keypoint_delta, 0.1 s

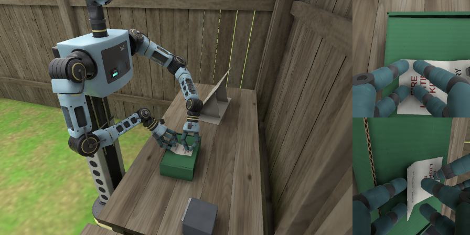R -24 704 797, 68 71 -17, 69 -70 -18, 16, tips 19 -13 129, 19 19 130, -19 18 129, -19 -13 130. L 62 702 768, -13 82 -56, -97 2 25, 4, tips 18 10 132, 19 -10 131, -19 -10 131, -19 9 131. Base. Camera 808, 0 56 83, 100 1 0

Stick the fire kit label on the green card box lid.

R501500500503498499497504501t500500499i500499500m500500500r500502499 L501501499503499499495499501t500500500i500500500m500494503r500499500 B500500500
